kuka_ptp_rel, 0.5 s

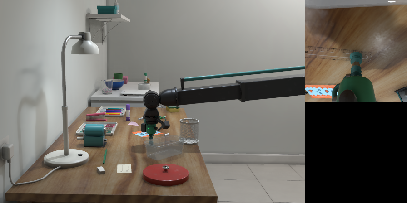R joints -48 84 277 236 0 -84 39, 716 729 1, 0 0 -100, -15 99 0, 40. Torso joints 553. Camera -283 1708 451, 70 -69 -19, -70 -71 1

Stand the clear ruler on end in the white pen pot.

PTP_REL {A1 0.00, A2 -0.14, A3 0.3, A4 0.3, A5 -0.01, A6 0.13, A7 0.00}
GRIP(0.0)
